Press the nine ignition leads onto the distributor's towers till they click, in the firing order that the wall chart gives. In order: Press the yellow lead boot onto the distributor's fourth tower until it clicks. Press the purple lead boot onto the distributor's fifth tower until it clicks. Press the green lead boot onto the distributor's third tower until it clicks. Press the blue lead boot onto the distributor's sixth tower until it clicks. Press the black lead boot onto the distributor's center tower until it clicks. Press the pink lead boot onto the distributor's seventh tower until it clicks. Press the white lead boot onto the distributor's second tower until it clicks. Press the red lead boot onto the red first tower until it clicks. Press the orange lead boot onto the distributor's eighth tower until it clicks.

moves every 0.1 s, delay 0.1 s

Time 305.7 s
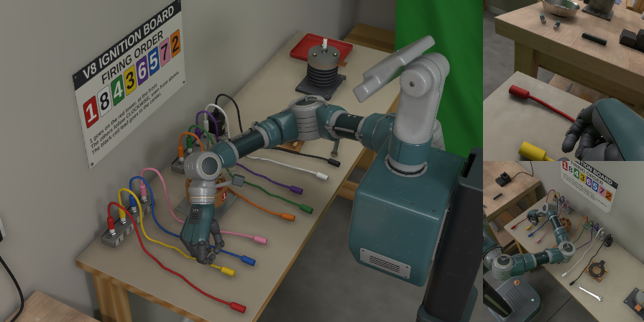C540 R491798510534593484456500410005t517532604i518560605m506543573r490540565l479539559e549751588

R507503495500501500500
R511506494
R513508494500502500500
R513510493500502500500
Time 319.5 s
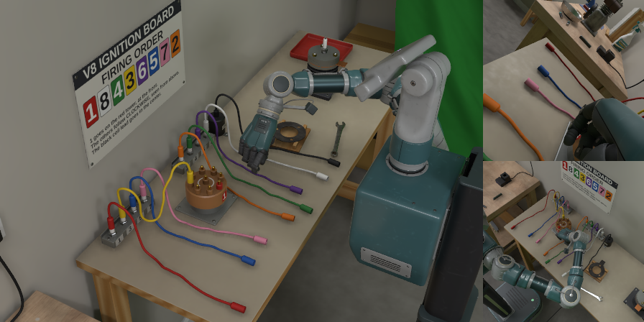C540 R520785576497599489460489409012t517528607i518566608m506543574r490541566l479540559e608741611

R527521509496506476500
R528524509496505478500
R525524508497504484500
R520521506499502492500
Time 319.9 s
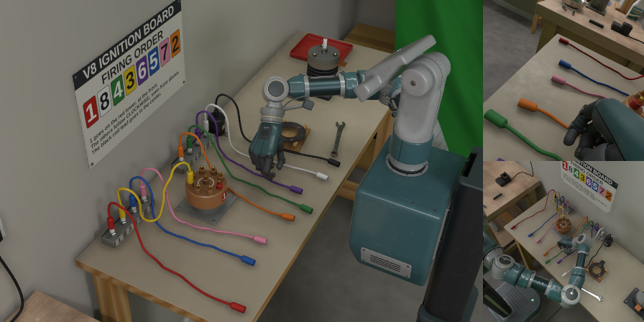C540 R532794579529594482450498413012t517528607i518566608m506543574r490541566l479540559e608742610

R514515503500501497500
hold
hold
hold
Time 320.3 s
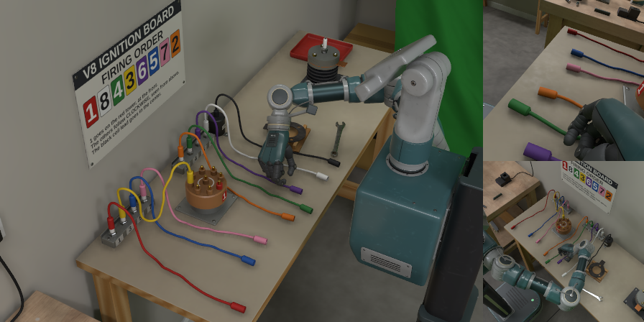C540 R537799581533592481449500414012t517528607i518566608m506543574r490541566l479540559e611743610

hold
R506504496500499500500
R511508492
R513513491500499501500
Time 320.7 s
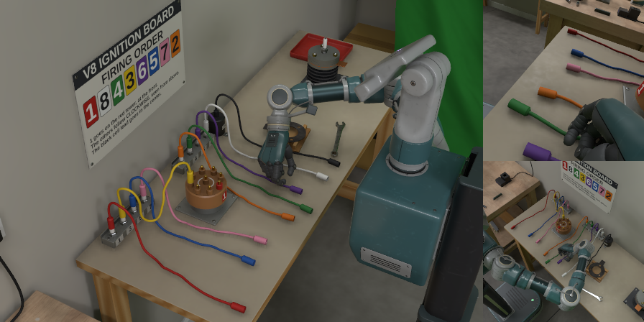C540 R538800580533592481450500413012t517528607i518566608m506543574r490541566l479540559e612743610

R511515491501499501500
R508515494
R504512496500499500500
hold
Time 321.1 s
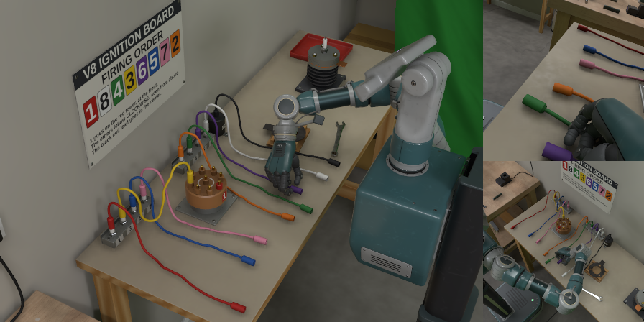C540 R542806578532593482451500413012t517528607i518566608m506543574r490541566l479540559e614744609

hold
hold
Rt500505500i500495500
R500499498
Ri501495500
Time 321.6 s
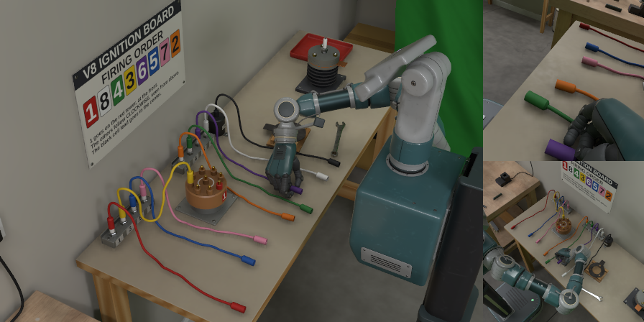C540 R542807577533593482451500413009t518530606i518563608m506543574r490541566l479540559e614744609

Ri501495500
R501499499t500499500i500497500
Rt500503498i500495497m500500499r500500499l500500499
Rt501510494i502490493m500500497r500500497l500500497
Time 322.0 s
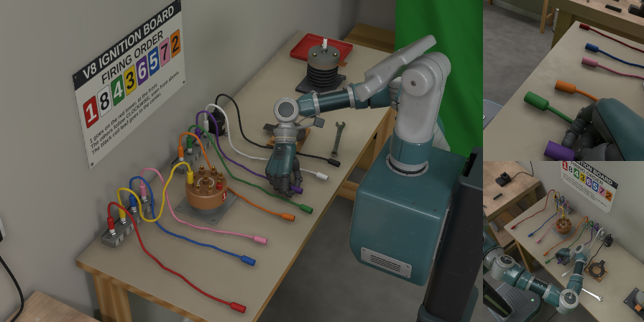C540 R542807577533593482451500413005t518531607i518560608m506543574r490541566l479540559e614744609

Rt502516491i503486491m500500497
Rt501510495i502491495m500500497r500500497l501500497
Rt501504498i501496498m500500497r500500497
Rt500503499m500500497l501501498
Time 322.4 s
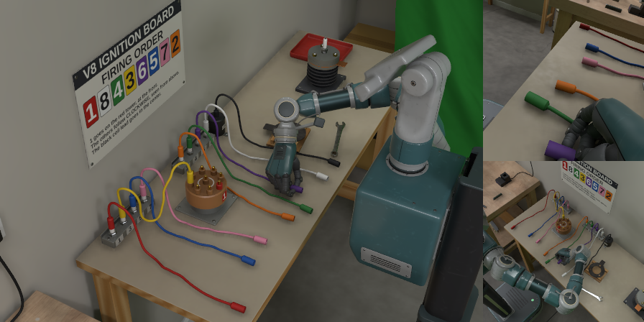C540 R542807577533593482451500413002t518534605i519559606m506543570r490540562l479540556e614744609

Ri500495498m500500497r500500497l500500498
Rt500503498m500500497l500500498
Rm500500497r500500497l500500498
hold
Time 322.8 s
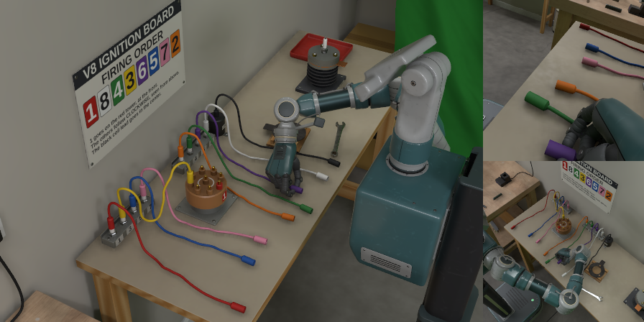C540 R542807577533593482451500413003t518534605i518560607m506543566r491540559l479540553e614744609

Rm500501498r499501498l500501498
R500498499
R499492499500500501500
R498485499500499503500m500501498r500501499l500501499
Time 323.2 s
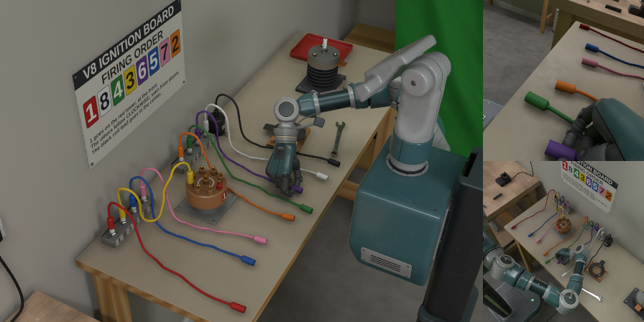C540 R542805577532593482451500413003t518534605i518560607m506544564r490541557l479541551e614743609

R495479498501497508500
R490475498501494514500
R484473498500491519500
R480472498500490522500
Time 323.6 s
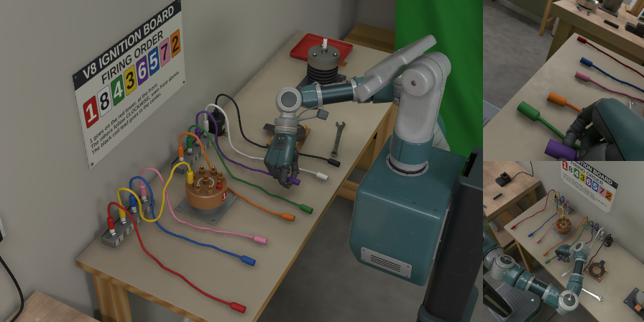C540 R538796577516597484459492409004t518534605i518560607m506545562r490542556l478542551e616741610

R477475498501490524500e502494501
R475477498501490525500e499495501
R474480497500489525500t500504498i501493497r500501499
R473482497500489524500t500503498i501494497
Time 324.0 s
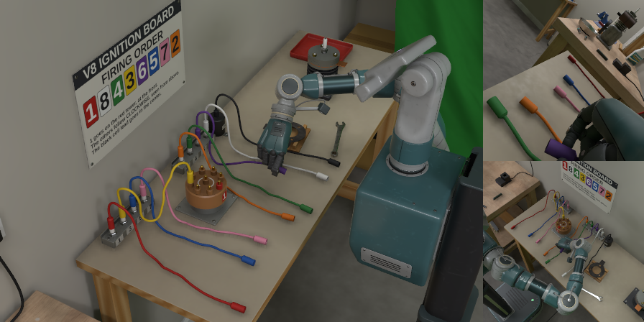C540 R526787577484598485478482404004t518534605i518560607m506545562r490542556l478542550e616739610

R472484497500489524500
R471485497501490525500
R471486496501490525500
R470487496501490524500
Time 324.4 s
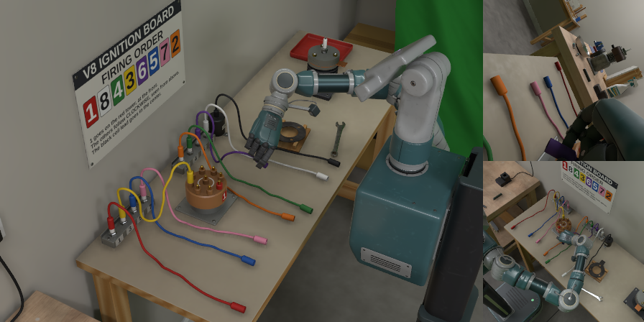C540 R513780576454587481499479402004t518534605i518560607m506545562r490543555l478542550e612743610

R468488496500489524500
R467490496500489525500
R467491495501489525500
R466491495501490525500e475516495
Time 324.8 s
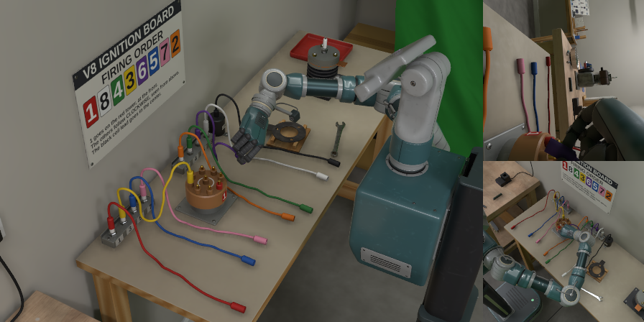C540 R498775575431567473521483404004t519534605i518560607m506545562r490543555l478542550e604750609

R463493493501490524500
R461495492501491523500
R462498491501492520500t499504498i501493497
R464499490501494515500t500506497i502492496
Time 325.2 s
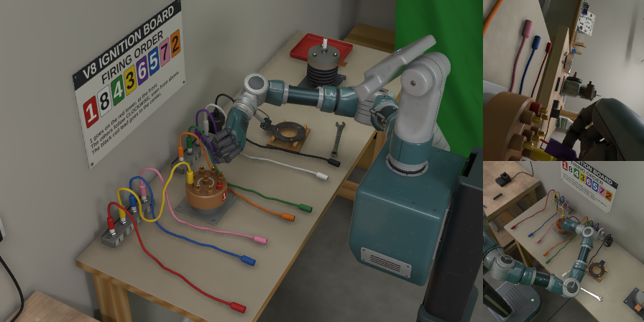C540 R482772572417542463538493408004t519534605i518559607m506545562r490543555l478542550e590757605

R470500490501496508500t499503498i501494497
R478502491t499504498
R489501494500500501500t499503498
hold
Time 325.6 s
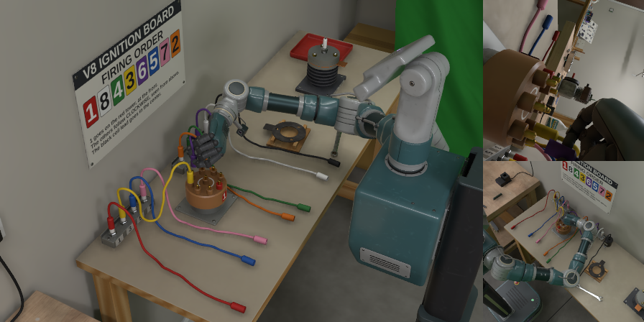C540 R472773569416536460542496409004t519534605i518559607m506545562r490543555l478542550e580760601

Rt500506498i502492497
R501500499
hold
R500501498501500500500t500507497i501491496
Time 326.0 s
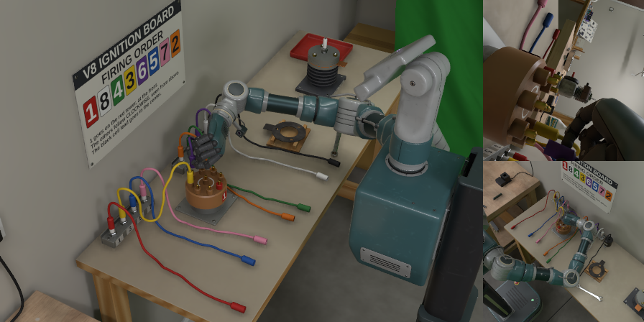C540 R472773569416536460541496409004t519533606i519559608m506545562r490543555l478542550e580760601

R500503498502500502500e501499501
R500506497503500504500e501501500
R500507497e501502499
R500506497501499502500
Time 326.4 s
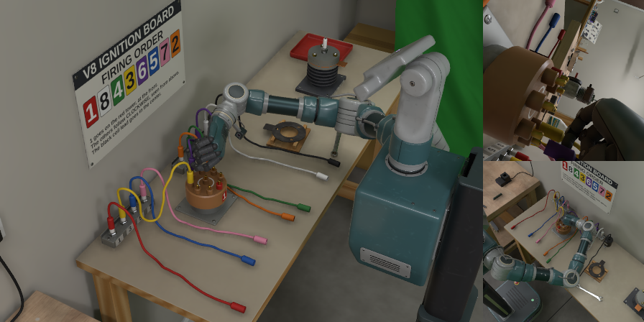C540 R472775569414534461541500409004t519533606i519559608m506545562r490543555l478542550e581761601

R500505498
R500505499500500500500
R501505499
R501505499t500508496i501490495
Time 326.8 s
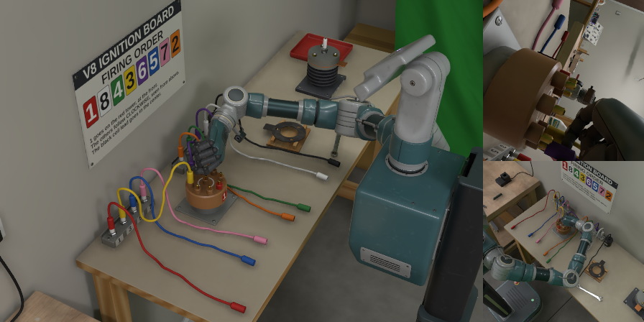C540 R472777568414533461542500409004t518534606i519559608m506545562r490543555l478542550e581762601

R500505499t501510495i502489494
Rt501511495i502487494
Rt502513494i503486493
Rt502514493i503485491
